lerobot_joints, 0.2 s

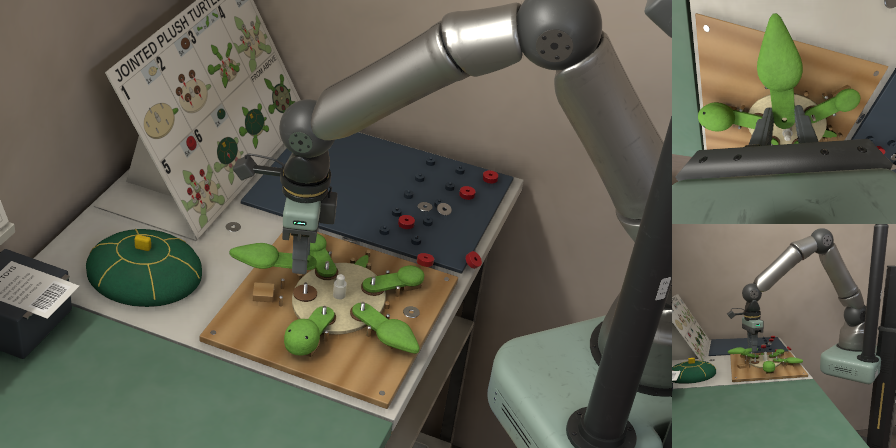R joints -57 29 -4 103 2 49 -10, 341 411 74, 1 0 -100, 89 -46 1, 27. Torso joints 453. Base. Camera -821 904 1104, 72 -34 -61, -38 -92 6
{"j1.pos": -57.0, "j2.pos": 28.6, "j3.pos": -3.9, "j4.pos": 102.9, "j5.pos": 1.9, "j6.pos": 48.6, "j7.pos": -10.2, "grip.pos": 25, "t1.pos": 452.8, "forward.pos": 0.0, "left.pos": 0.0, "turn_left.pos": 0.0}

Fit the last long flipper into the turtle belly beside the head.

{"j1.pos": -56.3, "j2.pos": 29.0, "j3.pos": -2.6, "j4.pos": 103.7, "j5.pos": 1.8, "j6.pos": 47.3, "j7.pos": -13.3, "grip.pos": 0, "t1.pos": 452.9, "forward.pos": -0.1, "left.pos": 0.1, "turn_left.pos": 0.0}
